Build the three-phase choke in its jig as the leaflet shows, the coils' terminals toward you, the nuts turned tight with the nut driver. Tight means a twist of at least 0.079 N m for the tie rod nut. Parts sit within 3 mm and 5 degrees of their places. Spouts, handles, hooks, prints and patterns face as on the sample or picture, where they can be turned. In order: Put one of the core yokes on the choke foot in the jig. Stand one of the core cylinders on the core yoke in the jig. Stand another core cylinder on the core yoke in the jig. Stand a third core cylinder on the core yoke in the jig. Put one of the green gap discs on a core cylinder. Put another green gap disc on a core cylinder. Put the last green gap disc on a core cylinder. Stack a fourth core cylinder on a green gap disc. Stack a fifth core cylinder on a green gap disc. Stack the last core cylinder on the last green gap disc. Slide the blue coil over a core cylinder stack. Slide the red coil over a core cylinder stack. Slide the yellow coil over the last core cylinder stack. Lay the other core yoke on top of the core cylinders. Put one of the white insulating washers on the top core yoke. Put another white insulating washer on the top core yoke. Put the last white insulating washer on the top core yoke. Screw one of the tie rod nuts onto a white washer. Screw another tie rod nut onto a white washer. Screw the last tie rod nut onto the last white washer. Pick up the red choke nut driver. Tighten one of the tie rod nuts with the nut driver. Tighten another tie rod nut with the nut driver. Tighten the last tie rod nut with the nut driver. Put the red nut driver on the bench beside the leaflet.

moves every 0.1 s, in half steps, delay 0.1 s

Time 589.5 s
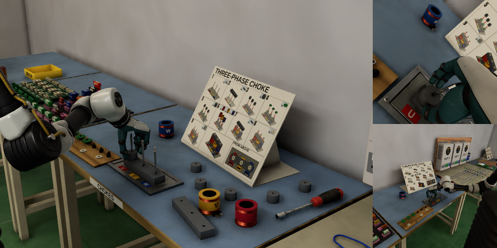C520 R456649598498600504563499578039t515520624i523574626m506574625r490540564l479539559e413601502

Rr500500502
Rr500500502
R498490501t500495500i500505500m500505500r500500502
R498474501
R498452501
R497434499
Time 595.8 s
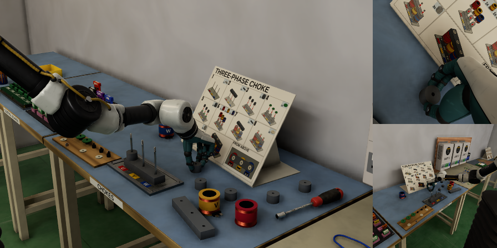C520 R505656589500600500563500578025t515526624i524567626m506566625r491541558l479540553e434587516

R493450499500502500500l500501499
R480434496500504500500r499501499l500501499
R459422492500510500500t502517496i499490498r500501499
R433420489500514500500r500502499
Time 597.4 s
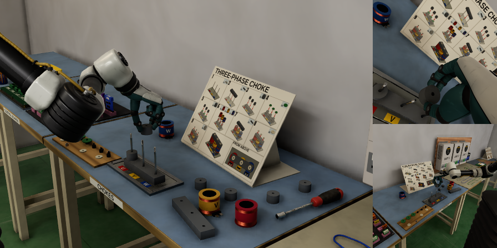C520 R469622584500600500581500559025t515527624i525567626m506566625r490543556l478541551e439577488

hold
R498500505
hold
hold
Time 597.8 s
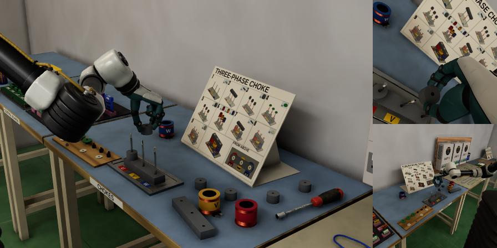C520 R469622584500600499581501559025t515527625i525567626m506566625r490543556l478541551e438578489

hold
R489506501502500499500
R481514502
R478518501502500499500
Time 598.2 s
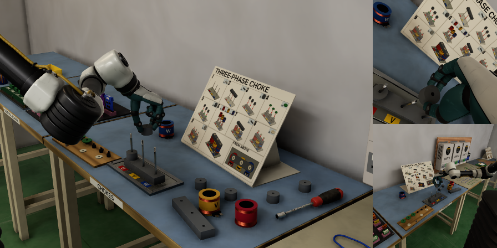C520 R469623584500600500581500559025t515527625i525567626m506566625r490543556l478541551e438579489

R483516501502500499500
R492512501
R496508502
R498504501
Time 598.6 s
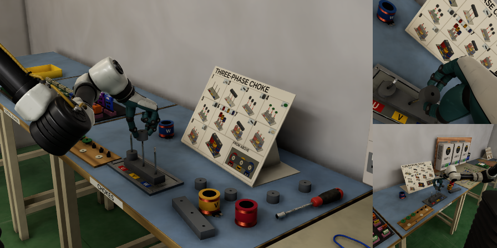C520 R466627584500600501581499559025t515527625i525567626m506566625r490543556l478541551e432585489

R498504501
R498502501
hold
hold
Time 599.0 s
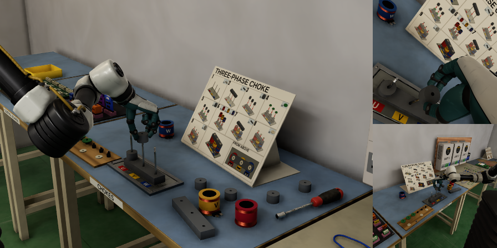C520 R466629584500600501581499559025t515527625i525567626m506566625r490543556l478541551e431586489

R496508502
R498522501
R498536501
R498544501t503517495i497489497m500494498
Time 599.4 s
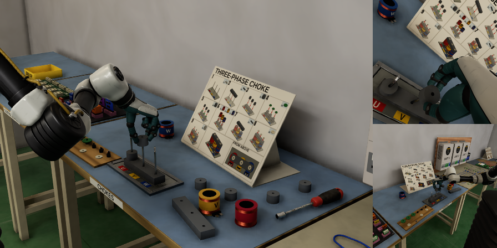C520 R466632584500600501581499559025t515527625i525567626m506566625r490543556l478541551e429588490

R496548502
R496548502
R498546501502500499500
R498540501
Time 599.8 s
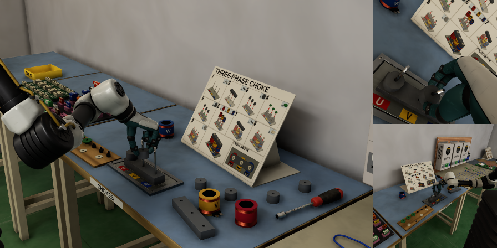C520 R466643584500600501581499559025t516527625i523567626m506566625r490543556l478541551e422594492

R498528501
R498516501
R498506501
hold
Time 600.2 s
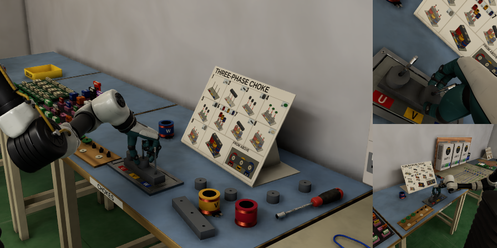C520 R466649584500600502581499559025t516527624i523567626m506566625r490543556l478541551e418597493

hold
Rt501513497i499491498m500496499
Rt500504499i500497499m500499499
Rt500499500i500501500m500501500
Rt500497500i500503500m500503500
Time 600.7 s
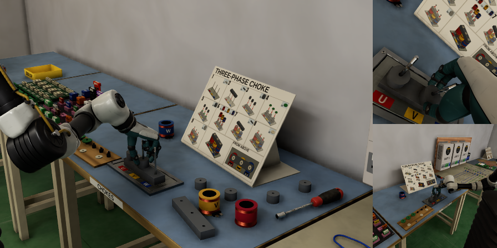C520 R466649584500600502581499559025t515526625i524568626m506566625r490543556l478541551e418597493

Rt500495500i499505500m500505500
Rt500493500i500506500m500508500r500498504l500500503
Rt500496500m500505500r500499503l500499503
Ri500501500r500498506l501498506
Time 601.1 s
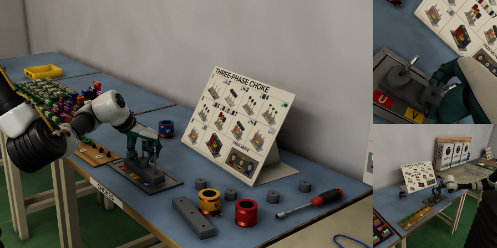C520 R466649584500600502581499559036t515521625i523573626m506572625r490543557l478541552e418597493

Rr500499504l500499503
Rr500500504l500500503
Rr500500502l500500502
Rr500500502
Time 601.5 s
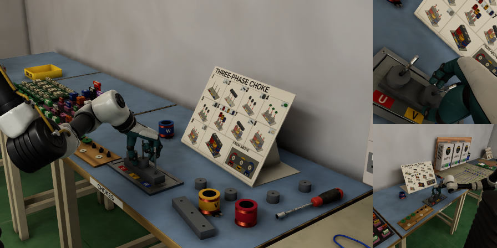C520 R466649584500600502581499559040t515519625i523574626m506574625r490541563l478540557e418597493

Rr500500502
R498494501t500496500i500505499m500505500r500500502l501500501
R498480501r500499501
R498462501r500499501
R500440500
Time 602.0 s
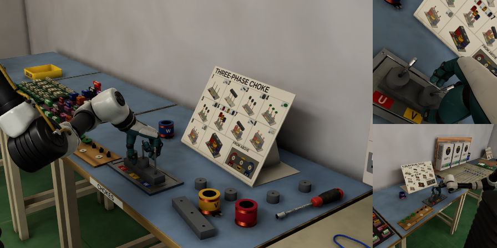C520 R466646584500600502581499559047t515516625i523578625m506578625r490540566l479540559e419596492

R502424499498500501500t500499500
R510428489492502501500
R523450474485504500500l500499501
R543484454476504500500
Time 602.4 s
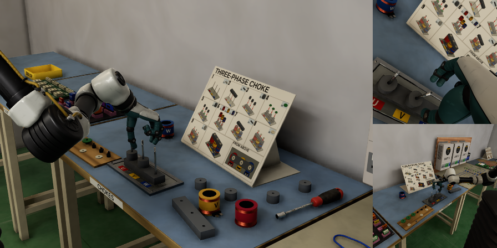C520 R468633582500600498581501558049t515515625i523579625m506579625r490540566l479540559e428589490

R559514440470506501500
R566532443475504503500
R572538456488500503500
R580540468503496501500
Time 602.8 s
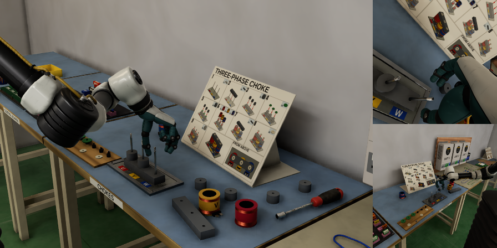C520 R482638570498598481583512555049t515515625i523579625m506579625r490540566l479539560e438578488

R590540475513494500500
R591534474520494500500
R585526474523496498500
R565516479522498495500
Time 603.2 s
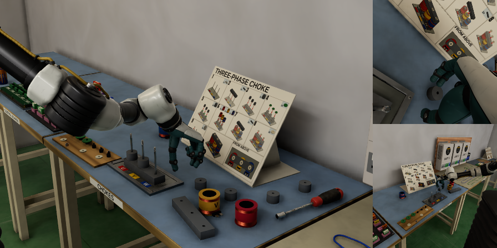C520 R499645565498600490581507559049t515515625i523579625m506579625r490540566l479539560e442573487

R544508485515500495500
R520500491
R505496498504500498500
hold
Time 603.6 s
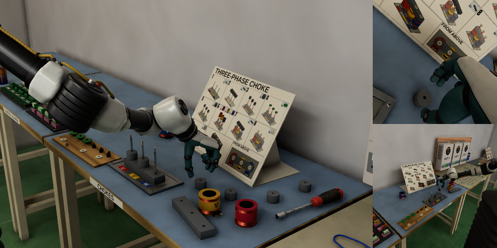C520 R508647562500600500581501559049t515515625i523579625m506579625r490540566l479539560e443571486

R496498502
R496500502
R498512501
R498524501
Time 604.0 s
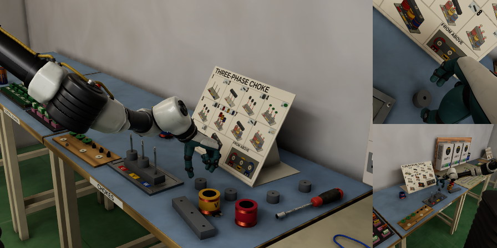C520 R508648563500600500580500559049t515515625i523579625m506579625r490540566l479539560e443571486

R496530502
R496528502
R497522499
R497512499
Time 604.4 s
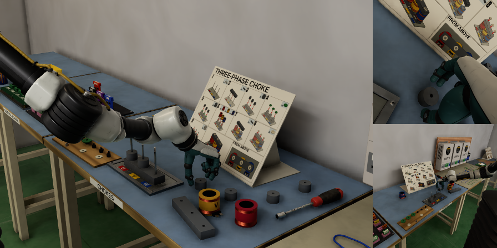C520 R507654563500600500581500559049t515515625i523579625m506579625r490540566l479539560e439578489

R498504501
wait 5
R497496499
hold
R497496499
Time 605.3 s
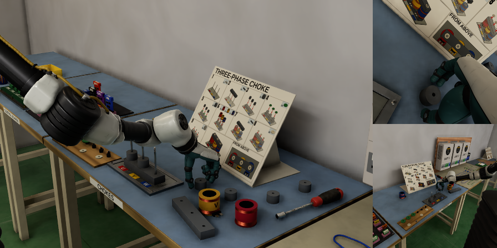C520 R508656562500600500581500559049t515515625i523579625m506579625r490540566l479539560e438580490

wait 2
Rt500505500i500496500m500495500
hold
Rt500505500i500496500m500495500
Rt500505500i500496500m500495500
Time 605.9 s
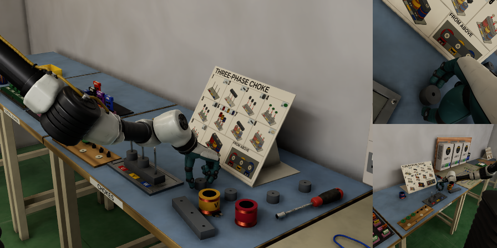C520 R508656562500600500581500559041t515519625i523576625m506575625r490540566l479539560e438579490

Rt500504500i500496500m500495500
Rt500504500i500496500m500495500
Rt500505500i500496500m500495500
Rt500505500i500496501m500495500
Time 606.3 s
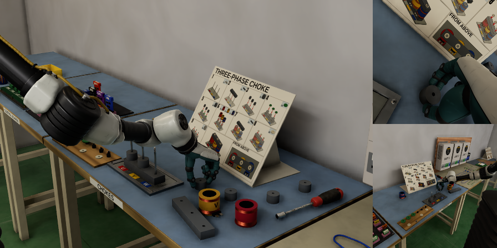C520 R508656562500600500581500559031t515524625i523571625m506569625r490540566l479539560e438579490

Rt500505500m500501500
Rt500502499i501500500m500499499
Rt500508498i500498499m500496498r500500499l500501499
Rt501514496i499494498m500492497r500500497l501500497
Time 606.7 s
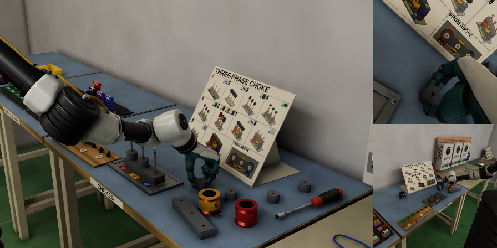C520 R508656562500600500581500559028t515525625i524569626m506568625r490540566l479539560e438579490

Rt501513497m500493498l501500497
Rr500500497l501500497
Rr500500497l501500497
Rr500500497
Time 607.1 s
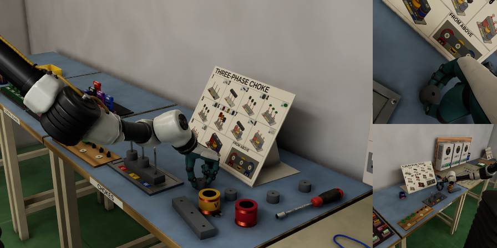C520 R508656562500600500581500559026t515527624i523569625m506567625r490540563l479539556e438579490

Rr500500497l500500498
hold
Rr500501497l500501498
R498492501
R498478501
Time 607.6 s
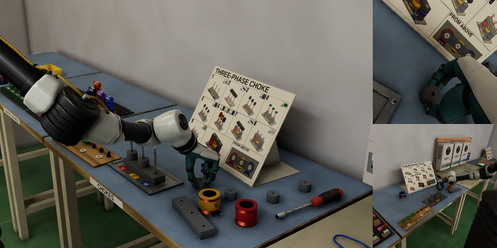C520 R508656562500600500581500559026t515527624i523569625m506567625r490540559l479539553e438579490

R496462502500502500500r499501499l500501499
R484448509499506503500
R470440516498510505500
R447434529496522506500t501514496i499493498m500493498r500501499l500501499
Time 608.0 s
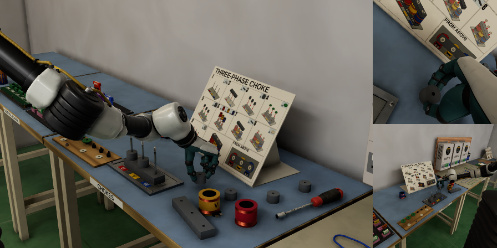C520 R507650563499600500582501558026t515527624i523569625m506567625r490541557l479541552e441574487

R430432534494532507500t502515496m500492498
R423428533495538504500t502517495i499492498r500501499
R426426525498538501500m500492497r500502499
R429428513501538497500
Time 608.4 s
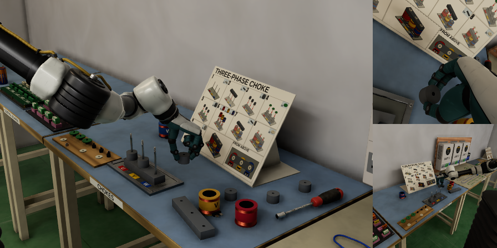C520 R492635570495600498593505537025t515527624i523568625m506567625r490542556l478542551e445568486

R436436499501536493500
R446452492501530493500
R460468490500522496500
R477484493499512498500
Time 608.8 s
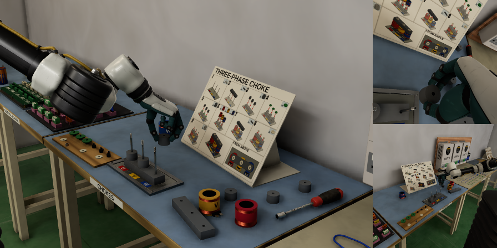C520 R481624570499600500599501516025t515527624i523568625m506567625r490543556l478542551e445567485

hold
hold
hold
hold
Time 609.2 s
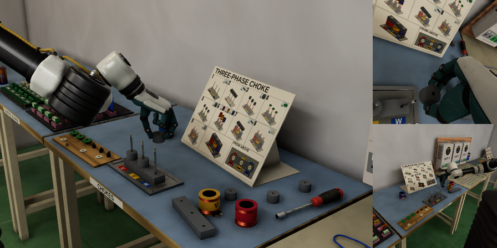C520 R478622569500600500599500511025t515527624i523568625m506567625r490543556l478542551e445567485

hold
R497498503
hold
hold
hold
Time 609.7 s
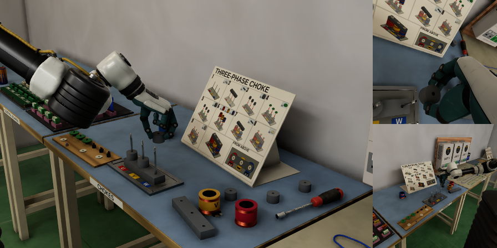C520 R478623569500600500599500511025t515527624i523568625m506567625r490543556l478542551e444569485

R492506506
R483516512497500499500
R482520513497500497500
R483516512497500497500
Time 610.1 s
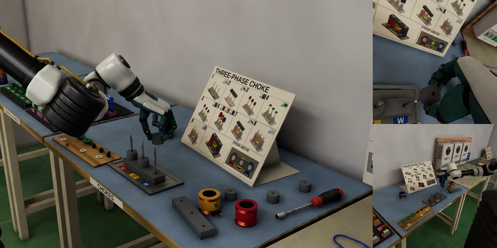C520 R477625570500600499599500511025t515527624i523568625m506567625r490543556l478542551e436580488

R490512507
R495508502
R500506500
R500504500
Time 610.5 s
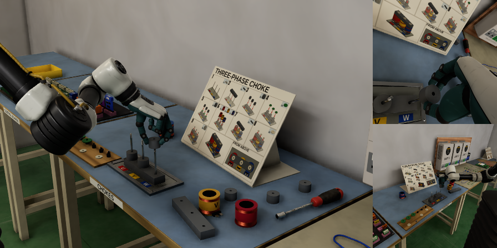C520 R475628571501600498599499511025t515527624i523568625m506567625r490543556l478542551e433585490

hold
hold
hold
R496510502
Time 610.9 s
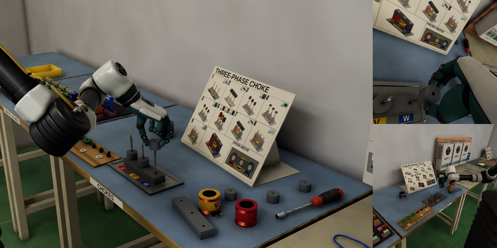C520 R475629571501600498599499511025t515527624i523568625m506567625r490543556l478542551e432585490

R496524502
R496536502
R498542501
R498548501
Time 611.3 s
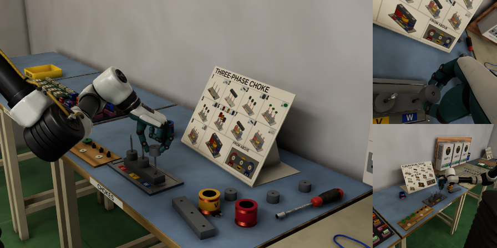C520 R475636571501600498599499511025t515527624i523568625m506567625r490543556l478542551e427590491

R498548501
R498546501
R498542501
R498530501
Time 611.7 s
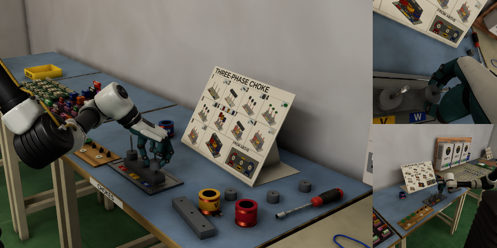C520 R475645571501600498599499511025t515527624i523568625m506567625r490543556l478542551e422594493

R498516501
R498504501
hold
hold
hold
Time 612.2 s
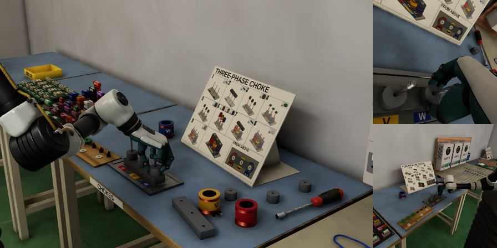C520 R475649571501600498599499511025t515527624i524568625m506567625r490543556l478542551e419596494

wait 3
R500498500t500508498i500496499m500496499
Rt499500500i500499500m500499500
Rt500498500i500502500m500502500
Rt500496500i500505500m500504500
Rt500494500i500507500m500507500r500499502l500499501
Ri500504500r500496504l501497503
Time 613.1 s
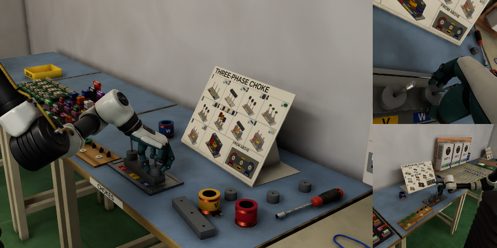C520 R475649571501600498599499511030t515524624i524571625m506569625r490543556l478542551e419596494

Ri500501500m500503500r500499505l500499504
Rt500499500i500499500r500499503l500499503
Rr500501504l500501504
hold
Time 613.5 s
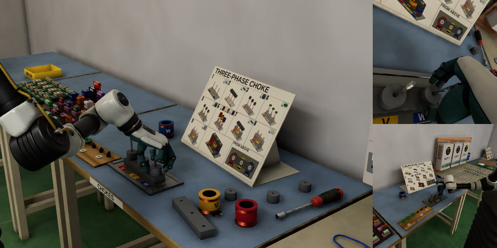C520 R476649571501600498599499511040t515520624i524574625m506574625r490541561l478540555e419596494

Rr500501503
Rr500500502l500500501
hold
R498490501r500499501l500499501
R498478501r500499501
